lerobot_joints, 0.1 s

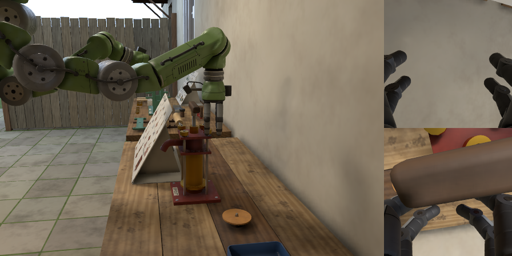R joints -13 44 21 48 119 149 60, 647 -70 233, 0 0 -100, 31 95 0, 25, tips 18 -19 147, 18 22 147, -18 18 147, -18 -19 147. L joints -6 -55 89 90 0 -71 -53, 565 218 378, 89 19 -41, -21 98 0, 102, tips 18 59 146, 18 -59 146, -18 -59 146, -18 59 146. Torso joints 790. Base. Camera 323 -951 482, 27 93 -25, 96 -28 0
{"right_j1.pos": -12.6, "right_j2.pos": 44.1, "right_j3.pos": 21.2, "right_j4.pos": 47.8, "right_j5.pos": 119.1, "right_j6.pos": 149.1, "right_j7.pos": 59.7, "right_grip.pos": 20, "right_thumb_x.pos": 18.0, "right_thumb_y.pos": -19.1, "right_thumb_z.pos": 146.8, "right_index_x.pos": 18.4, "right_index_y.pos": 21.6, "right_index_z.pos": 147.1, "right_middle_x.pos": -18.4, "right_middle_y.pos": 18.4, "right_middle_z.pos": 146.9, "right_ring_x.pos": -18.4, "right_ring_y.pos": -19.2, "right_ring_z.pos": 146.8, "left_j1.pos": -6.2, "left_j2.pos": -55.3, "left_j3.pos": 89.3, "left_j4.pos": 89.8, "left_j5.pos": 0.4, "left_j6.pos": -70.9, "left_j7.pos": -52.9, "left_grip.pos": 81, "left_thumb_x.pos": 18.4, "left_thumb_y.pos": 58.7, "left_thumb_z.pos": 146.4, "left_index_x.pos": 18.4, "left_index_y.pos": -59.0, "left_index_z.pos": 146.5, "left_middle_x.pos": -18.4, "left_middle_y.pos": -59.0, "left_middle_z.pos": 146.5, "left_ring_x.pos": -18.4, "left_ring_y.pos": 59.0, "left_ring_z.pos": 146.5, "t1.pos": 790.3, "forward.pos": 0.0, "left.pos": 0.0, "turn_left.pos": 0.0}

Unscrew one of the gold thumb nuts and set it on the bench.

{"right_j1.pos": -12.5, "right_j2.pos": 44.3, "right_j3.pos": 21.0, "right_j4.pos": 47.7, "right_j5.pos": 119.3, "right_j6.pos": 148.9, "right_j7.pos": 59.9, "right_grip.pos": 16, "right_thumb_x.pos": 18.0, "right_thumb_y.pos": -13.7, "right_thumb_z.pos": 146.8, "right_index_x.pos": 18.4, "right_index_y.pos": 21.0, "right_index_z.pos": 146.5, "right_middle_x.pos": -18.4, "right_middle_y.pos": 13.0, "right_middle_z.pos": 146.9, "right_ring_x.pos": -18.4, "right_ring_y.pos": -13.7, "right_ring_z.pos": 146.8, "left_j1.pos": -6.2, "left_j2.pos": -55.1, "left_j3.pos": 89.3, "left_j4.pos": 89.6, "left_j5.pos": 0.4, "left_j6.pos": -70.9, "left_j7.pos": -52.9, "left_grip.pos": 81, "left_thumb_x.pos": 18.4, "left_thumb_y.pos": 57.9, "left_thumb_z.pos": 146.9, "left_index_x.pos": 18.4, "left_index_y.pos": -59.4, "left_index_z.pos": 146.9, "left_middle_x.pos": -18.4, "left_middle_y.pos": -59.4, "left_middle_z.pos": 146.9, "left_ring_x.pos": -18.4, "left_ring_y.pos": 59.4, "left_ring_z.pos": 146.9, "t1.pos": 790.3, "forward.pos": -0.1, "left.pos": 0.1, "turn_left.pos": 0.0}
